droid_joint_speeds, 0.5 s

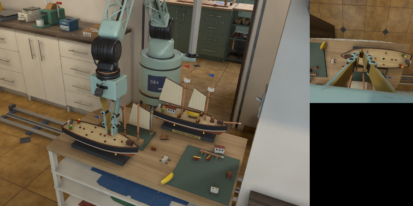R joints 6 46 87 1 47 13, 898 -82 974, 0 2 -100, -33 -94 -1, 14. Torso joints 157. Base. Camera 1814 217 1635, -87 -12 -49, -16 99 4

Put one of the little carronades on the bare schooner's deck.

[0.07, 0.06, 0.03, 0.01, -0.09, -0.19, 1.00, 0.000, 0.000, 0.000, 0.000]
